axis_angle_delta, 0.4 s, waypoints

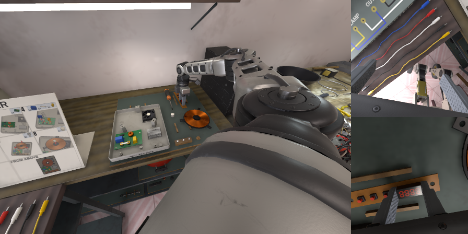R 427 -564 828, 0 0 -100, -82 57 0, 39. L 403 295 1081, 0 0 -100, 0 -100 0, 110. Base. Head -52 45. Camera 90 -64 1286, 44 -56 -71, -79 -62 0

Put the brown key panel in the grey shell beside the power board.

right position: 0.1 0.1 2.1; rotation: -0.10 -0.04 -0.99 0.5; gripper: 3.5
base: 0.0 0.0 0.0
